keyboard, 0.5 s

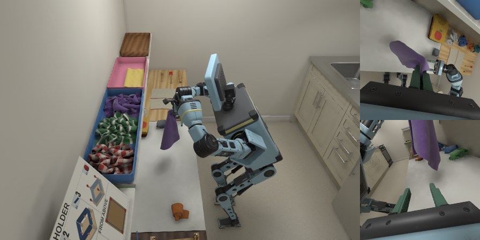R 2 1188 1449, 4 32 -95, -100 2 -4, 49. L -21 940 1260, -26 89 37, -3 -39 92, 3. Base. Camera 1348, 1 62 78, 100 -2 0

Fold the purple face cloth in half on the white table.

R> d4 s8 k1 L> a2 r2 i2 q12 l5
